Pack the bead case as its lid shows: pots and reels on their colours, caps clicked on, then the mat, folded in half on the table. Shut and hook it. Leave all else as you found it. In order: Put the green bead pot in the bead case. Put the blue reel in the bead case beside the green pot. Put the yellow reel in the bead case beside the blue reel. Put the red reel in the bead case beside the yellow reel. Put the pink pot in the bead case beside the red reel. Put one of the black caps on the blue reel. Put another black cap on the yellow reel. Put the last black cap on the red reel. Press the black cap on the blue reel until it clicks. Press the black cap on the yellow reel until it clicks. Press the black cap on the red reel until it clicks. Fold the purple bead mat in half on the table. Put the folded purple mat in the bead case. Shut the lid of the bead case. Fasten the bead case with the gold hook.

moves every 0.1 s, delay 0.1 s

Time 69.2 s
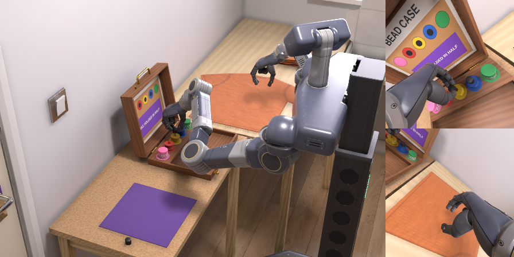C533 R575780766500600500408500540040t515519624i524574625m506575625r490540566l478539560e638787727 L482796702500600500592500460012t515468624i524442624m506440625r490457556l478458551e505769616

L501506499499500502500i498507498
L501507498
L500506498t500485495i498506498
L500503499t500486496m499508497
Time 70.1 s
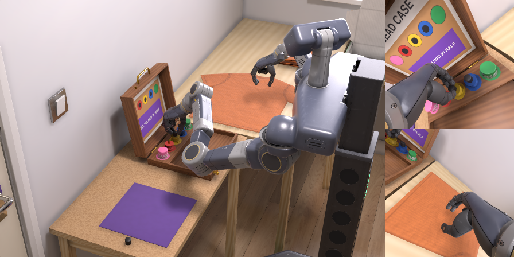C533 R575780766500600500408500540040t515519624i524574625m506575625r490540566l478539560e638787727 L482799702498600499592501460012t515468624i523442625m506440625r490457556l478458551e505771616

Lt500501500i499499500m500498500
Lt500502500i500497500m500497500
L500500499t500504500i500496500m500496500
L500500499t500508500i500490500m500492500r500501502l500501501
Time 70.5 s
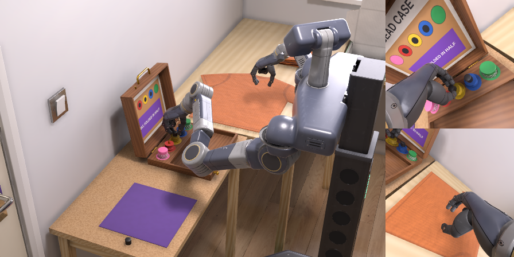C533 R575780766500600500408500540040t515519624i524574625m506575625r490540566l478539560e638787727 L482799702498600499592501460016t515470624i523440625m506438625r490457556l478458551e505771615

L501493499t500511500i500486500m500488500r500503503l500500503
L501481499r500502506l500501503
L498475490i501494500r500501504l501502506
L494477473
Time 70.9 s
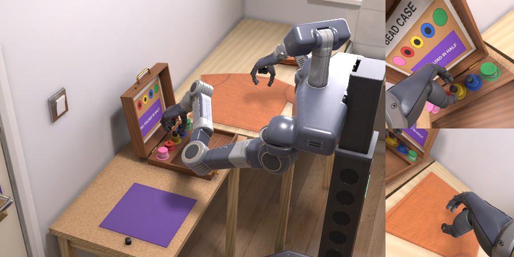C533 R575780766500600500408500540040t515519624i524574625m506575625r490540566l478539560e638787727 L482795702498600499592501460040t515481624i523426625m506425625r490460560l478459554e504769615

L489486457r500500502l500500503e487505469
L487497448r500500502l500500502e488512457
L487505444r500500502e493517453
L487507444r500500502e498519453
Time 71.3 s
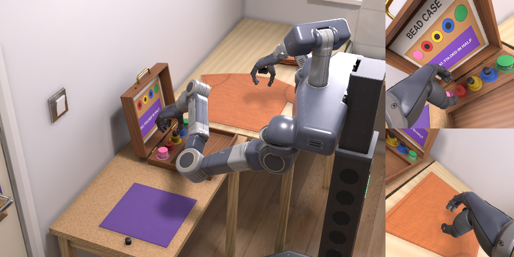C533 R574780766500600500408500540040t515519624i524574625m506575625r490540566l478539560e637787727 L477791683498600499592502460042t515482624i524425625m506424625r490460563l478460559e500774598

L487506445500500499500r500500502e502518453
L487506445r500500502e506517454
L487506444e510517455
L487507444e513515456
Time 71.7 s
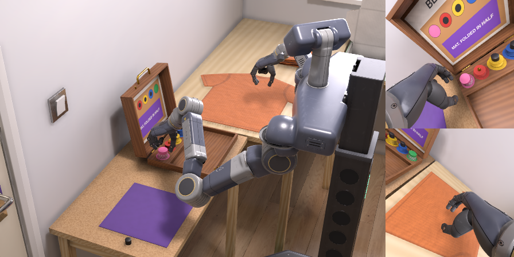C533 R575780766500600500408500540040t515519624i524574625m506575625r490540566l478539560e638787727 L471794659499600500592501460042t515482624i524425625m506424625r490460566l478461559e502782577

L487506445
L486506445
L486506445
L487506444e524510465
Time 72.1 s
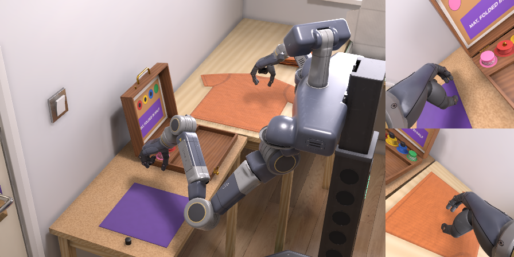C533 R575780766500600500408500540040t515519624i524574625m506575625r490540566l478539560e638787727 L466796638499600500592501460042t515482624i524425625m506424625r490460566l479461559e509787563

L487506445500500499500e525508467
L487507445e526508472
L487507444e526507476
L487507444e524505479
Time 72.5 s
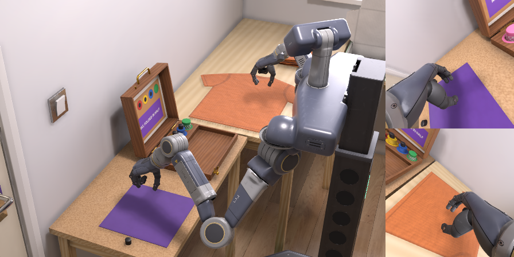C533 R575780766500600500408500540040t515519624i524574625m506575625r490540566l478539560e637787727 L460799614500600500592500460042t515482624i524425625m506424625r490460566l479461559e520791549

L486506445e522503481
L487506445e519501484
L487506446e516500486
L487506447e513498487
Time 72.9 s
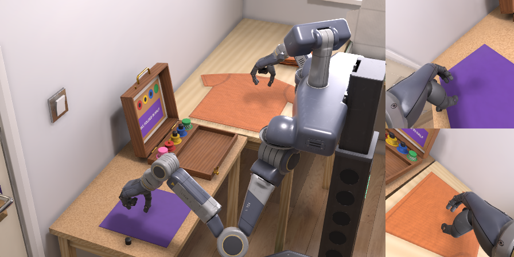C533 R574780766500600500408500540040t515519624i524574625m506575625r490540566l478539560e637787727 L453803587500600500592500460042t515482624i524425625m506424625r490460566l479461559e532793539

L489505454500500500500
L493504465
L496502479500500500500
L498500491
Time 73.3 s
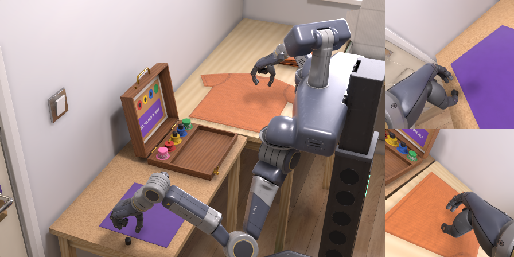C533 R574780766500600500408500540040t515519624i524574625m506575625r490540566l478539560e637787727 L449805570500600500592500460042t515482624i524425625m506424625r490460566l479461559e535792536

hold
hold
hold
hold
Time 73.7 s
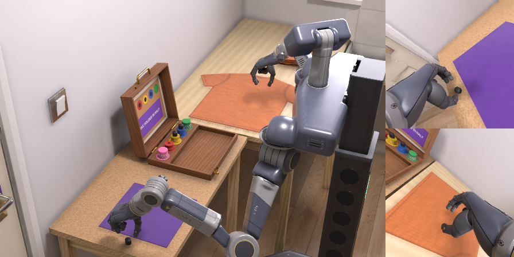C533 R574780766500600500408500540040t515519624i524574625m506575625r490540566l478539560e637787727 L448805568500600500592500460042t515482624i524425625m506424625r490460566l479461559e535792535

hold
L501500501
hold
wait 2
L501508500t500492500i500508500m500509500
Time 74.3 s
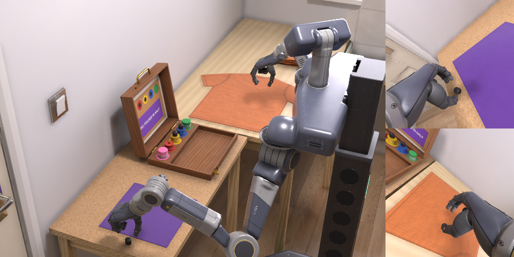C533 R574780766500600500408500540040t515519624i524574625m506575625r490540566l478539560e637787727 L448805568500600500592500460042t515482624i524425625m506424625r490460566l479461559e535792536

L501517500t500488500i500512500m500512500
L501520500t500488500i500512500m500512500
L501517500t500491500i500505500m500506500
L501510500t500497500i500504500m500504500
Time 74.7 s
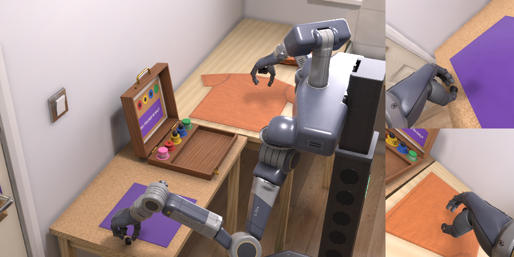C533 R574780766500600500408500540040t515519624i524574625m506575625r490540566l478539560e637787727 L448813569500600500592500460017t515469624i524437625m506437626r490460566l479461559e538796538

Li500501500m500501500
Lt501495498i499504499m500504498r500500499
Lt501489496i499505498m500506497r500500497l501500497
Lt501492498i499503499m500505498
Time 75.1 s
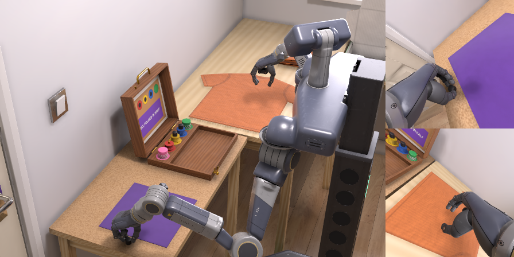C533 R574780766500600500408500540040t515519624i524574625m506575625r490540566l478539560e637787727 L448813569500600500592500460014t515468624i524440625m506438625r490460565l479461559e538796538

Lt500491498i499504499m500507498r500500497
Lt500490497i499504499m500508497r500500497l500500498
L500498499t500487496i499505499l500500498
L500489499r500500497l500499498
